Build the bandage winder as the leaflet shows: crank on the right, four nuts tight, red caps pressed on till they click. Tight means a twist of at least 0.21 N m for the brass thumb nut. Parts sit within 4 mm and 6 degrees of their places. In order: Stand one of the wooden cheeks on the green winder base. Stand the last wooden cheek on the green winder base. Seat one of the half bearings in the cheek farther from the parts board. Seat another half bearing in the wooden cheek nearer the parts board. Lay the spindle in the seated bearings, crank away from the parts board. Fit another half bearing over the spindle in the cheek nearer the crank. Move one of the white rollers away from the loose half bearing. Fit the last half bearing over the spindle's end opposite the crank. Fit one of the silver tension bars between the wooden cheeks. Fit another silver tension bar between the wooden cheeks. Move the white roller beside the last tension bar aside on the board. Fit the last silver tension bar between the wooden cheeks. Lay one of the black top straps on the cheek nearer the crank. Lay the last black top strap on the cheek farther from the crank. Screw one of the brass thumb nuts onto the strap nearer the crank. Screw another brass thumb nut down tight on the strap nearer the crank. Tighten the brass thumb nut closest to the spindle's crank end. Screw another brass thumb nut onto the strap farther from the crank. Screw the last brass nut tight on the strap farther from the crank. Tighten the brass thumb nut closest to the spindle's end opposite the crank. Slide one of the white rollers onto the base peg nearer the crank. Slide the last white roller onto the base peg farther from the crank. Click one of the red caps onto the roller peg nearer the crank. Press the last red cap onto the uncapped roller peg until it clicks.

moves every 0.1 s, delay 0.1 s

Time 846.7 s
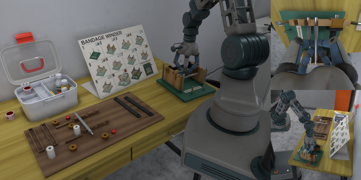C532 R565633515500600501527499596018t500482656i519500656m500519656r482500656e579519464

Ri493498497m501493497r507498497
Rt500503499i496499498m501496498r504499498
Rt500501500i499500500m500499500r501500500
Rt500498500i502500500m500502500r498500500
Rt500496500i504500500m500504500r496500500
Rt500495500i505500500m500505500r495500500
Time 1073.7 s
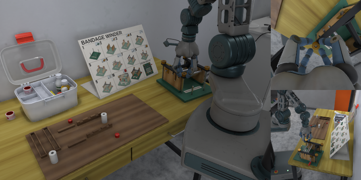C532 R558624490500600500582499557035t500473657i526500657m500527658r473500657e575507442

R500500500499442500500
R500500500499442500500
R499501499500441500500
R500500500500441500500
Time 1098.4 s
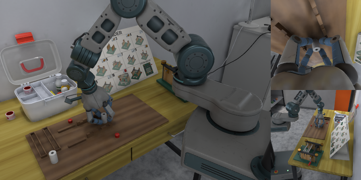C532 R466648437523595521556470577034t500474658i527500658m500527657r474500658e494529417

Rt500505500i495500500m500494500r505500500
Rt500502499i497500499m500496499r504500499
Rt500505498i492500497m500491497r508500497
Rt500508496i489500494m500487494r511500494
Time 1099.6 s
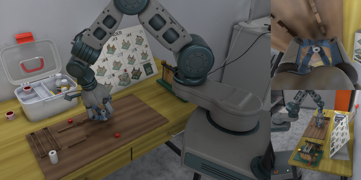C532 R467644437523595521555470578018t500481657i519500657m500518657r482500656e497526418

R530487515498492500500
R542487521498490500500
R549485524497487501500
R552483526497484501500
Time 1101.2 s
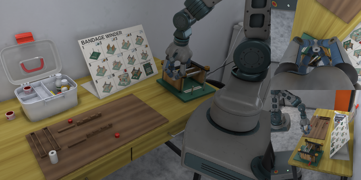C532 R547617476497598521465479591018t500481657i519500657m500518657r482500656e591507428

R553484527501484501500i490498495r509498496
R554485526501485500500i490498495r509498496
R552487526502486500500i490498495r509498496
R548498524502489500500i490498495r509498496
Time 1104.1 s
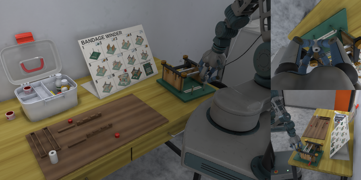C532 R587635496488598519434478572018t500481656i519500656m500518657r482500656e604514441

R500500500i490497495r509497496
R500508500i490497495r509497496
R500516500i490497495r509497496
R500522500i490497495r509497496
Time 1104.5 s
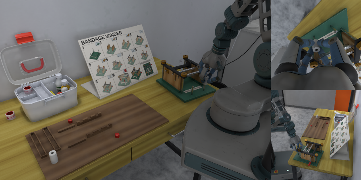C532 R587637496488597519434478572018t500481656i519500656m500518657r482500656e604514442

R500523500i490497495r509497496
R500518500i490497495r509497496
R500511500i490497495r509497496
R500505499i490497495r509497496
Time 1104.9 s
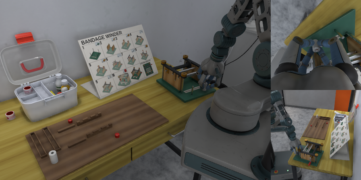C532 R587646496488598519434478572018t500481656i519500656m500518657r482500656e603519449

Ri490497495r509497496
Ri490497495r509497496
Ri490497495r509497496
Rt500506498i492498497m500492497r507498497
Rt500502499i497499499m500497499r503499499
Rt500499500i501500500m500501500r499500500
Rt500497500i503500500m500503500r497500500
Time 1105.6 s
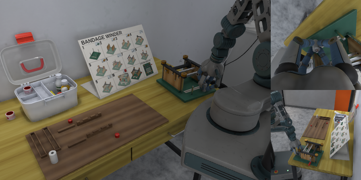C532 R587646496488597519434478572019t500481657i519500657m500519657r482500657e602519450

Rt500497500
hold
Rt500499500r499500500
Rt500499500i502500500m500503500r497500500
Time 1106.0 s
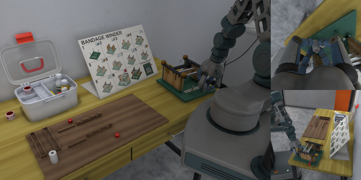C532 R587646496488598519434478572025t500477657i522500657m500521657r479500657e602519450

Rr496500500
Rt500498501
Ri501500501r498500501
Ri501500501
Rm500501500
R500499500t500497500i503500500m500503500r497500500
R500491500
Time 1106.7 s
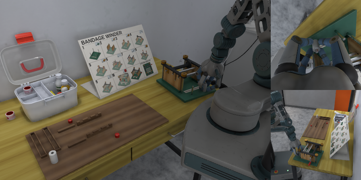C532 R587646496488597519434478572030t500475657i525500658m500524657r475500658e602519450

R500480500r498500500
R499466500500499500500
R499455499500498499500
R493452494500498498500
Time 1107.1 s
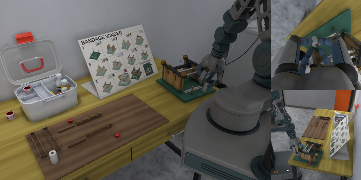C532 R587638496488597519434478572036t500472657i527500657m500527657r473500658e604515443

R484455488501497498500
R470470479501496499500
R459488470500496499500
R452500466500496498500e491498486
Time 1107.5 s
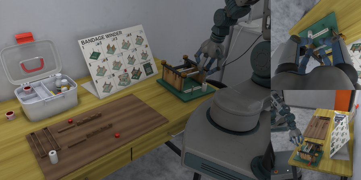C532 R580620491489597521430478568036t500472657i527500657m500527657r473500658e604508427

R450503465501496497500e490502488
R451503462501496498500
R450503462501495498500
R449504464501495498500
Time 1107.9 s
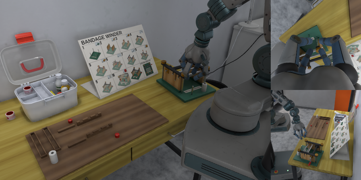C532 R560620476492597521426480564036t500472657i527500657m500527657r473500658e599508422

R450504464501495498500
R451504463501495498500
R450504464501495498500
R450504464502494497500
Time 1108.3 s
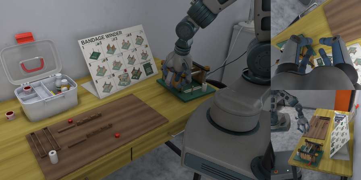C532 R538622460493597523421481558036t500472657i527500657m500527657r473500658e588508424

R450503464502494497500
R450503463501494498500
R450504463501495498500
R450504464501495498500
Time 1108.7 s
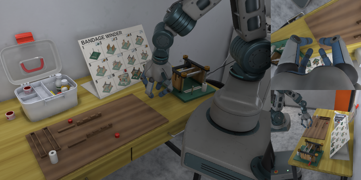C532 R516624445496597525416483551036t500472657i527500657m500527657r473500658e570510424

R450504464501494497500
R450504464501494497500
R450504464502495498500
R450504463502495498500
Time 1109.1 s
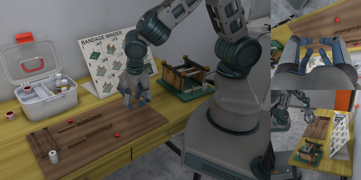C532 R495625430498596526411486544036t500472657i527500657m500527657r473500658e549516420

R451503464501495498500
R450503464501495498500
R450504464501495498500
R450504463501496498500
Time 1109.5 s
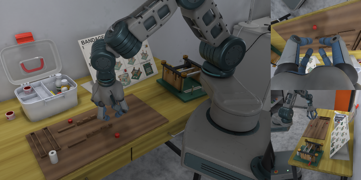C532 R473627414500596528408489537036t500472657i527500657m500527657r473500658e529524412

R451504464501496499500e457525473
R451504464501496499500e457526471
R451504464501496499500e458526469
R452505465501496499500
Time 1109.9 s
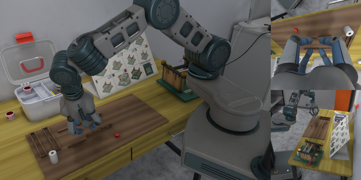C532 R452628399502595530405492532036t500472657i527500657m500527657r473500658e509534400

R455507467501497499500
R465515474501498500500
R476524482
R488524492
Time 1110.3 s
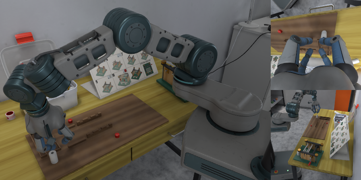C532 R433632385503595531404495528036t500472657i527500657m500527657r473500658e491544386

R495518498
R499510501
hold
hold
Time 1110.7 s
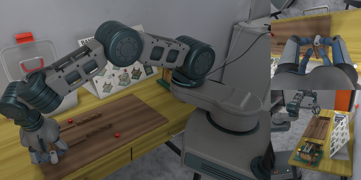C532 R430640383503595531404494528036t500472657i527500657m500527657r473500658e488550384

hold
R499505501
R498510502
R498513501
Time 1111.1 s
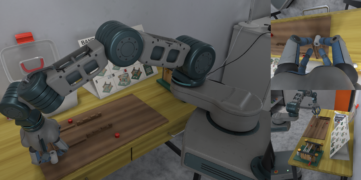C532 R430641383502595531404493527036t500472657i527500657m500527657r473500658e488551384

R500513500
R500512500
R500511500
R500507500
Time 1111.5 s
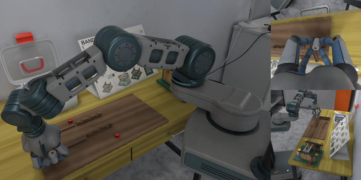C532 R429646383502595531404493527036t500472657i527500657m500527657r473500658e487554384

hold
hold
Rt500505500i495500500m500496500r505500500
hold
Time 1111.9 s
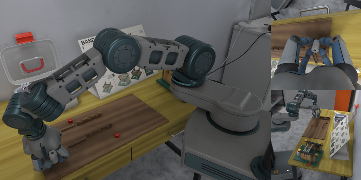C532 R429648383502595531404493527036t500472657i527500657m500527657r473500658e486555384

Rt500505500i495500500m500496500r505500500
Rt500505500i495500500m500496500r505500500
Rt500504500i495500500m500496500r505500500
Rt500503500m500496500
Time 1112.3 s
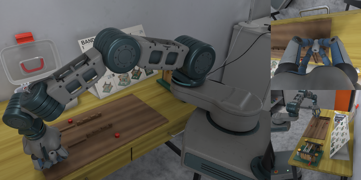C532 R429648383502595531404493527025t500478658i522500658m500523657r478500658e486555384

Rt500502499i496500498m500497499r505500498
Rt500504497i491500495m500492496r509500495
Rt500505497i490500495m500491495r511500494
Rm500492496r509500495
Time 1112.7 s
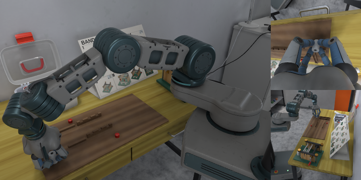C532 R429648383502595531404493527020t500481657i520500657m500521657r480500657e486555384

Rt500505498i489500495m500491496r510500495
Ri489500494m500490495
hold
R500499500
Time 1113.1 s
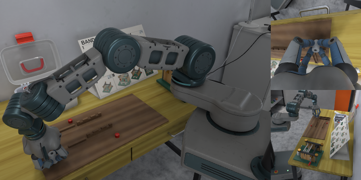C532 R429648383502595531404493527019t500482656i520500657m500520657r480500657e486555384

R500493500r511500495
R501487501
R504484503500499500500
R508484506
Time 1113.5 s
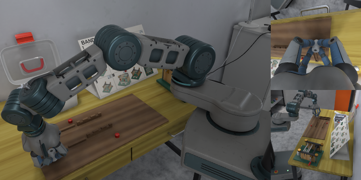C532 R429645383502595531404493527019t500482656i520500657m500520656r481500657e487553384

R518487514499498500500
R528491521499497500500e527484524
R538491530499497499500
R545490533499496499500
